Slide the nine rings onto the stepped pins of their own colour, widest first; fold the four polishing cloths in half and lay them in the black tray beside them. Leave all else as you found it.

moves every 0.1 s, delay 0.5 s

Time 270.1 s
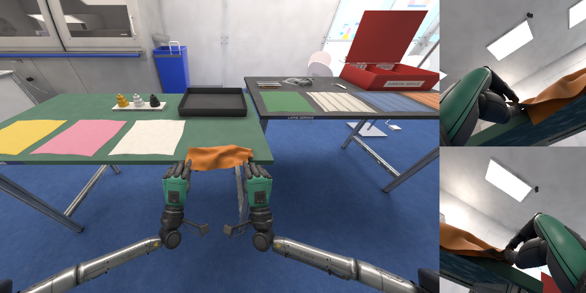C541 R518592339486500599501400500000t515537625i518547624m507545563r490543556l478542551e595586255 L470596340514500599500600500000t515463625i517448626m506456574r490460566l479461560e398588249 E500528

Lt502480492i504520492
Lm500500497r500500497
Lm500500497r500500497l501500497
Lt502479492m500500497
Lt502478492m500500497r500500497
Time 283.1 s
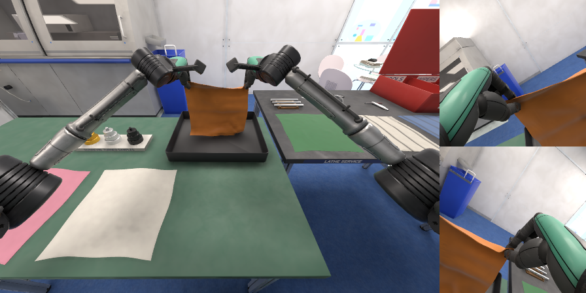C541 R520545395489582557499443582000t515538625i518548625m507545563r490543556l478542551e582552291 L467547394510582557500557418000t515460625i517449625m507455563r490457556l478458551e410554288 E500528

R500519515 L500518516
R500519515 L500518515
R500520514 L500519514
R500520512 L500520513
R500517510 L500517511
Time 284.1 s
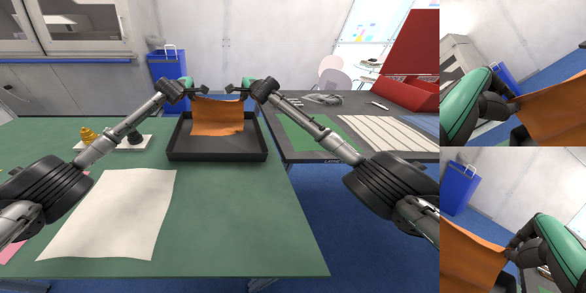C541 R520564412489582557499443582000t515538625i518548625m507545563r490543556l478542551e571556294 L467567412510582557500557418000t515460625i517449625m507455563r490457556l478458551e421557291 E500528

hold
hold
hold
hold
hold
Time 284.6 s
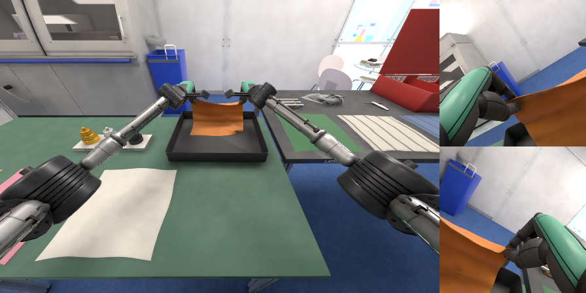C541 R520567414489581557500443582000t515538625i518548625m507545563r490543556l478542551e569556294 L467570413510581557500558418000t515460625i517449625m507455563r490457556l478458551e423558292 E500528

R500497498 L500496498
R500493496 L500493496
R500488493 L500488493
R500483491 L500484491e491494499
R500479489 L500480489
R500477488 L500477488
R500477487 L501476487
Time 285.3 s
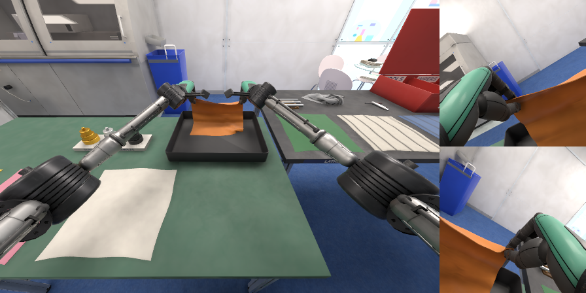C541 R520566413489581557500443582000t515538625i518548625m507545563r490543556l478542551e570555294 L467568413510581557500558418000t515460625i517449625m507455563r490457556l478458551e422558291 E500528

R500476488 L500475488
R500475488 L500476488
R499475489 L500476488
R499475489e506489501 L500475489
R500476490 L500475490
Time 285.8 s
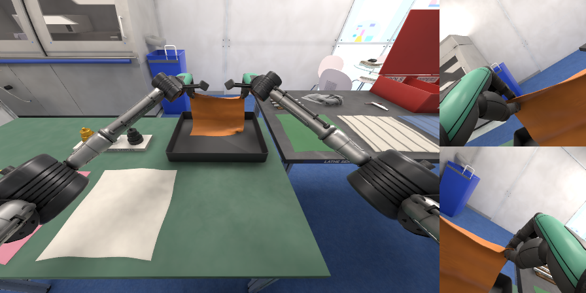C541 R520555407489581557500442582000t515538625i518548625m507545563r490543556l478542551e574554293 L467557407510581558500558418000t515460625i517449625m507455563r490457556l478458551e417555291 E500528

R501475490 L500475490
R499474490 L500475489e495488501
R500475489 L500475489
R500477488 L500477488
R500484484 L500484483
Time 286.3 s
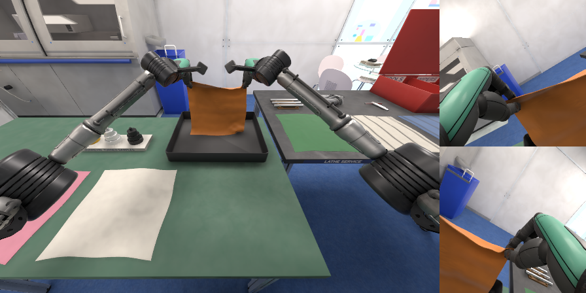C541 R520543401489581557500443582000t515538625i518548625m507545563r490543556l478542551e577549293 L467545401510581557500558418000t515460625i517449625m507455563r490457556l478458551e414552290 E500528

R500492479 L500493479499500500500
R500502477497500500500 L500502477497500500500
R500508477495500500500 L500508477495500500500
R499512478494500500500e511502495 L499513478494500500500
R500513479494500500500 L500514479493500500500e490503494
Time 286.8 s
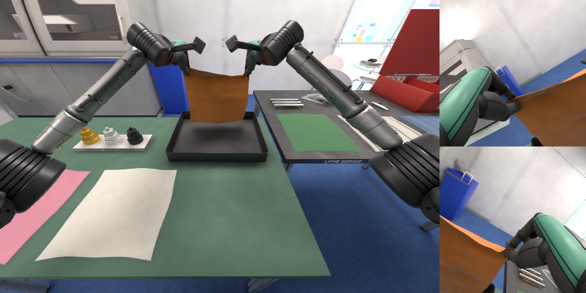C541 R520531395489581557500443582000t515538625i518548625m507545563r490543556l478542551e579545293 L467534395510581557500558418000t515460625i517449625m507455563r490457556l478458551e411547290 E500528

R500513479494500500500 L500514479493500500500
R500512478493500500500 L500511478494500500500
R500513478493500500500 L500512478494500500500
R500513478494500500500 L500513479493500500500
R500514479494500500500 L500515479493500500500
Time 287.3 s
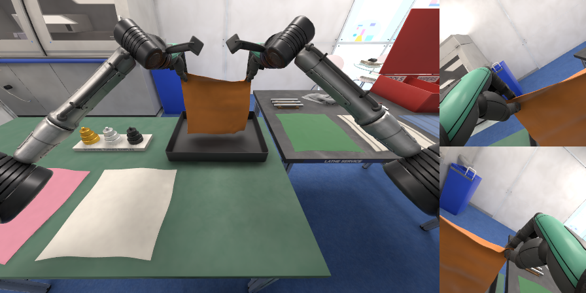C541 R520536382489585551500449586000t515538625i518548625m507545563r490543556l478542551e585547290 L467538382510586550500551414000t515460625i517449625m507455563r490457556l478458551e406550287 E500528

R500515480493500500500 L501515480494500500500
R500515481493500499500 L500516480494500500500
R500516481493500499500 L500516481493500500500
R500517482494500500500 L500517482493500500500
R500518482494500500500 L500517482494500500500e493502493
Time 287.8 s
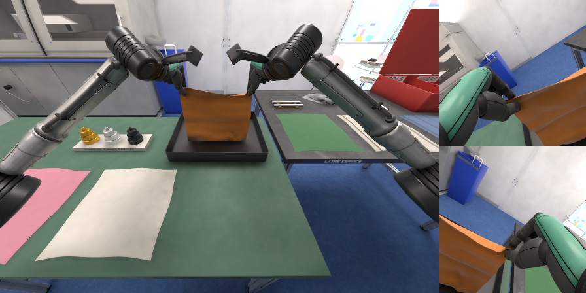C541 R520543370489590541500458591000t515538625i518548625m507545563r490543556l478542551e589550287 L467546370510591541501541409000t515460625i517449625m507455563r490457556l478458551e402553283 E500528

R500519483494500500500 L500519483494500500500e492503493
R499519484494500500500 L500519484494501500500
R500521485493500500500 L500521485493501500500
R500520486494499500500e506503494 L500520487493500500500
R500519489495500500500 L500518489494500500500
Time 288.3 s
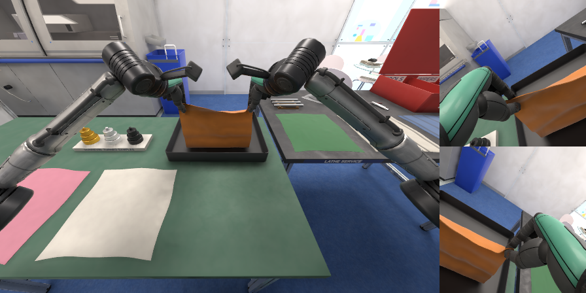C541 R520554359490595530500470595000t515538625i518548625m507545563r490543556l478542551e592554284 L467556359510595530501530405000t515460625i517449625m507455563r490457556l478458551e398556280 E500528

R500515491495500500500 L500516491496500501500
R500511494 L500511494497500501500
R500507497498500500500 L500507497498500500500
hold
R500500499 L500500499
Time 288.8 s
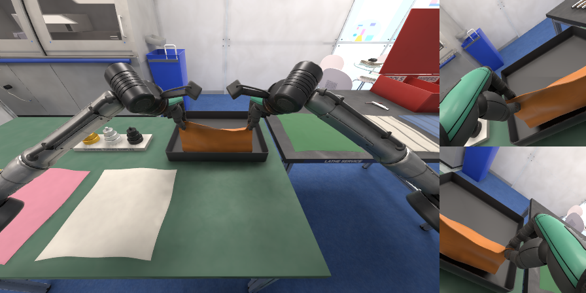C541 R520564352490597521500479598000t515538625i518548625m507545563r490543556l478542551e595556281 L468566352511597520500520402000t515460625i517449625m507455563r490457556l478458551e396558276 E500528

hold
hold
hold
hold
R500497502 L500497501
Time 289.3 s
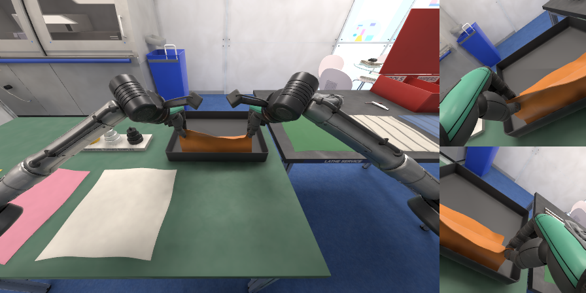C541 R520567350490598517500483598000t515538625i518548625m507545563r490543556l478542551e595558281 L468569350510598517500517401000t515460625i517449625m507455563r490457556l478458551e395559276 E500528

R500495503 L500494503
R500491505 L500491505
R500489507 L500489507
R500485509 L500485509
R500482512 L500482511
R500480514 L500479514
R500478516 L500478516
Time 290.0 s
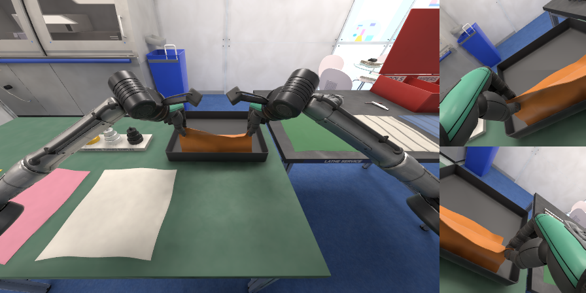C541 R520564352490598517500482598000t515538625i518548625m507545563r490543556l478542551e594557282 L467566352510598517500517401000t515460625i517449625m507455563r490457556l478458551e396559277 E500528

R500478517 L500477517
R500478517 L500477517
R500478517500500500500 L500478517
R500478517 L500479517
R500479518 L500479518
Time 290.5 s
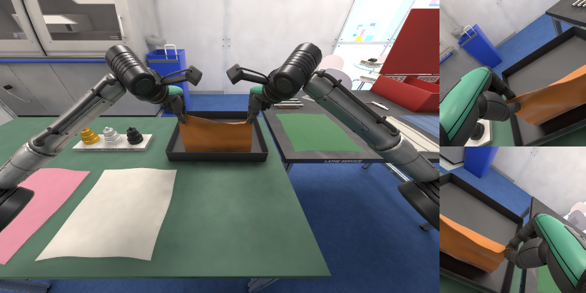C541 R520556358490598517500483598000t515538625i518548625m507545563r490543556l478542551e590552286 L467557358510598517500517401000t515460625i517449625m507455563r490457556l478458551e401554282 E500528

R500480519 L500479519
R500481520 L500481520e512483509
R500483522 L500482521
R500485523 L500484523
R500487523 L501487523
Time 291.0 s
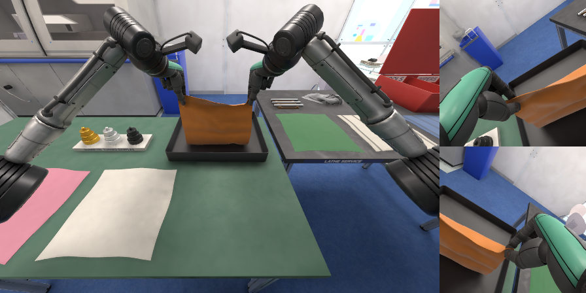C541 R520544368490598517500483599000t515538625i518548625m507545563r490543556l478542551e583546292 L467546368510598517500517401000t515460625i517449625m507455563r490457556l478458551e407547288 E500528

R500490522 L501490522
R500493520 L500492520
R500495516 L499494516
R500496512 L500495512
R500496508 L501497508
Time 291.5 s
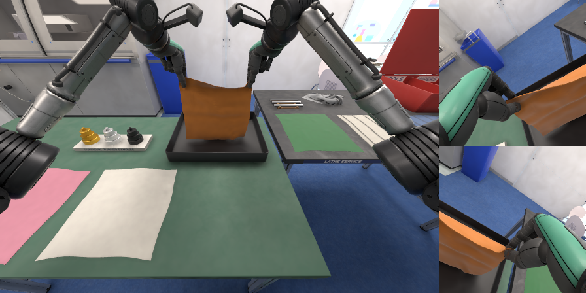C541 R520535380490598517500483599000t515538625i518548625m507545563r490543556l478542551e575538296 L467537380510598516500517401000t515460625i517449625m507455563r490457556l478458551e415539293 E500528

R500497505 L500498506
R500499503
hold
hold
R500499499
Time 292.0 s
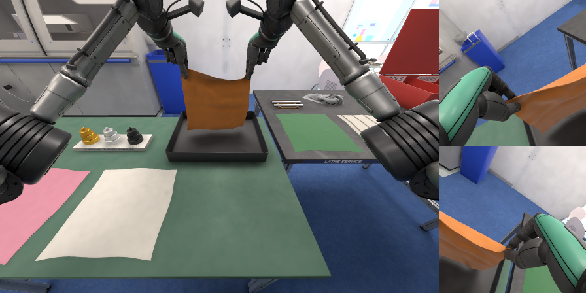C541 R520533388490598517500483599000t515538625i518548625m507545563r490543556l478542551e569534297 L467535388510598517500517401000t515460625i517449625m507455563r490457556l478458551e421535295 E500528

hold
hold
hold
hold
hold
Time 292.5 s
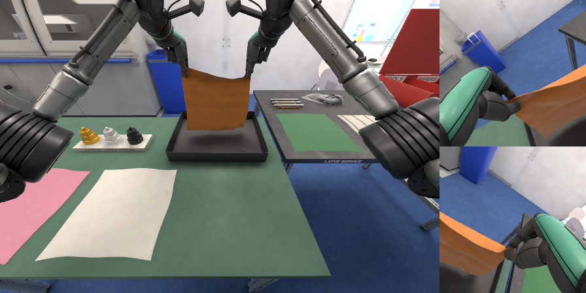C541 R520532389490598518500482598000t515538625i518548625m507545563r490543556l478542551e568533298 L467534389510598517500517402000t515460625i517449625m507455563r490457556l478458551e422534295 E500528

hold
hold
hold
hold
hold
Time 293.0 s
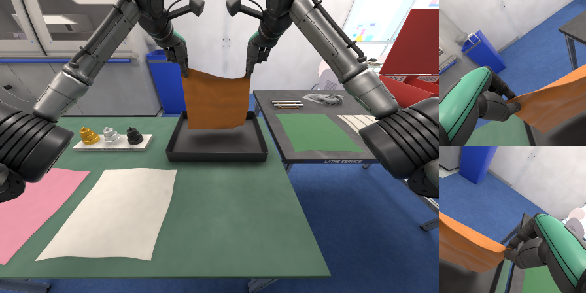C541 R520532389490598518500482598000t515538625i518548625m507545563r490543556l478542551e568533298 L467534389510598517501517402000t515460625i517449625m507455563r490457556l478458551e422534295 E500528

hold
hold
hold
R500501498 L500500499
R500502496e505500499 L500502497
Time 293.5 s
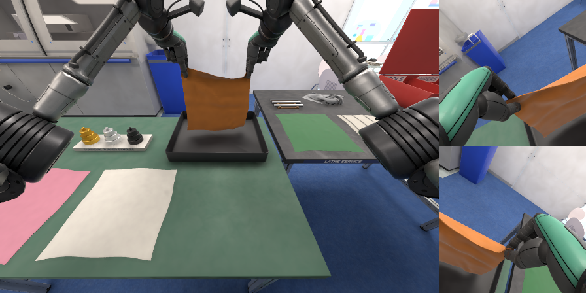C541 R520532389490598518500482598000t515538625i518548625m507545563r490543556l478542551e568533298 L467534389510598517501517402000t515460625i517449625m507455563r490457556l478458551e422534295 E500528

R500504494 L500505495
R500505493 L500506493
R500507490 L500508491
R500508488 L500509489
R501508486 L500509487
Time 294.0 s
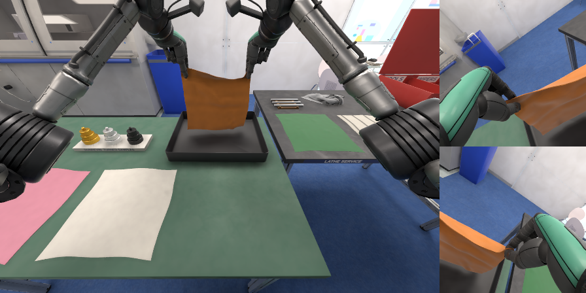C541 R520533388490598517500482598000t515538625i518548625m507545563r490543556l478542551e569534297 L467535388510598517501517402000t515460625i517449625m507455563r490457556l478458551e421535295 E500528

R501509484 L500509485
R500509483 L500509483
R499510483499499500500 L500510483
R500510484 L500511485
R500511484 L500512486e488507494
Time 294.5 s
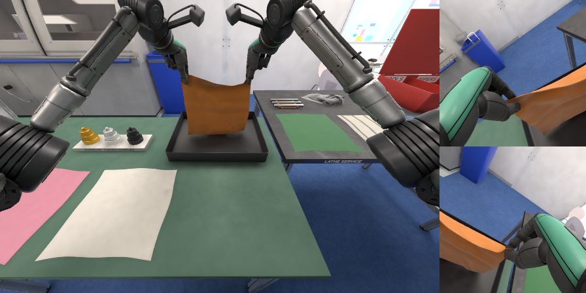C541 R520537383490598518500482598000t515538625i518548625m507545563r490543556l478542551e574538296 L467539383510598518501518402000t515460625i517449625m507455563r490457556l478458551e417540293 E500528

R500512485 L500512486
R500513486 L500513486
R500513486e511507493 L499513486
R500513486 L500513486
R500513486 L500513486
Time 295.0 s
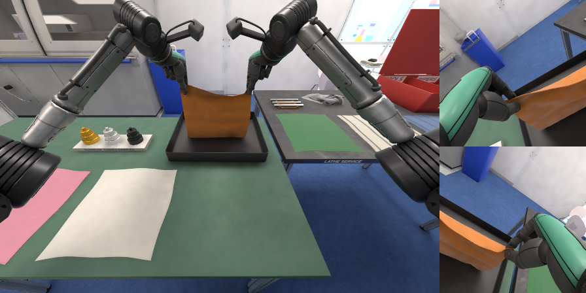C541 R520543373490598517499483598000t515538625i518548625m507545563r490543556l478542551e580544293 L467546374510598518501518402000t515460625i517449625m507455563r490457556l478458551e410545290 E500528

R500514486 L500514487
R500514486 L500513488
R500514487 L500514488
R500514487 L500514487
R500514487 L500514487
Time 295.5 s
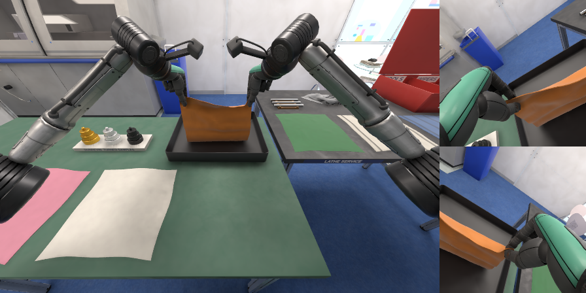C541 R520550367490598517499483598000t515538625i518548625m507545563r490543556l478542551e586548290 L468552367510598517500518402000t515460625i517449625m507455563r490457556l478458551e405550286 E500528

R500514488 L500514488
R500515488 L500514489
R500514490 L500514491
R500512492 L499512492
R500510493 L500510493
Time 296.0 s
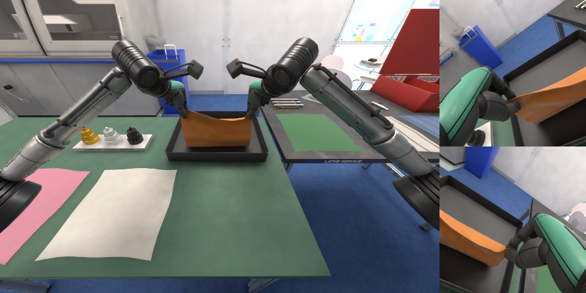C541 R520558360490598517499483599000t515538625i518548625m507545563r490543556l478542551e590553286 L468560361510598517500517402000t515460625i517449625m507455563r490457556l478458551e401555282 E500528

R500508495 L500508495
R500505496 L500506497
R500503498 L500503498
R500502499
hold
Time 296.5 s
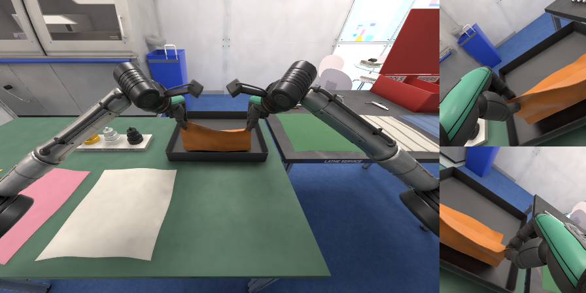C541 R520565354490598517499483599000t515538625i518548625m507545563r490543556l478542551e593557283 L468567356510598517500517402000t515460625i517449625m507455563r490457556l478458551e398558278 E500528

hold
hold
R500499502 L500500501
R500500504499500500500 L500500503499500500500
R500501507498500500500 L500501506498499500500
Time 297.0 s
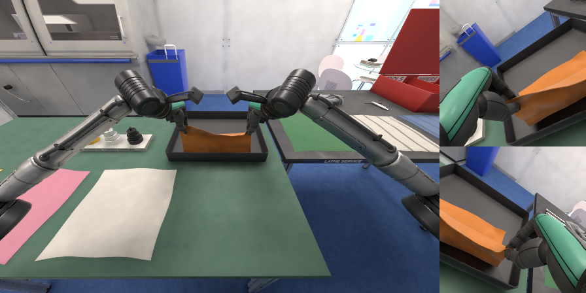C541 R520567353490598517499483599000t515538625i518548625m507545563r490543556l478542551e594558282 L468569355510598517500517401000t515460625i517449625m507455563r490457556l478458551e398559278 E500528

R500501510497499500500 L500501508497499500500
R499502513496499500500 L500502510496499499500
R499503515496499500500e492494507 L500503511496499499500
R499504517495499500500 L499505513495499500500
R499506518495499500500 L500507514495499500500
R499509518495499500500 L500509513494498500500
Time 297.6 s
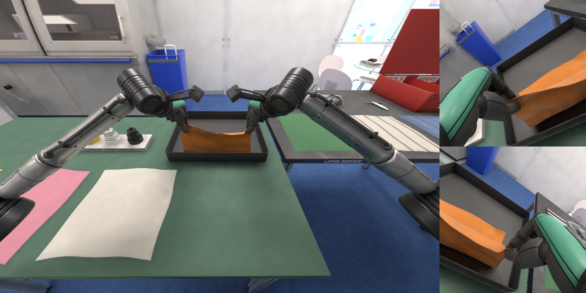C541 R520567356490599514498486599000t515538625i518548625m507545563r490543556l478542551e592558283 L467569357510598514501514401000t515460625i517449625m507455563r490457556l478458551e399559279 E500528

R499510518494498500500 L500510512494498500500
R500511517494498500500 L499511511494499500500
R499512516495499500500 L500512510495499500500
R499513515495499500500 L500512509495498500500
R499514513495499500500 L500513508495498499500
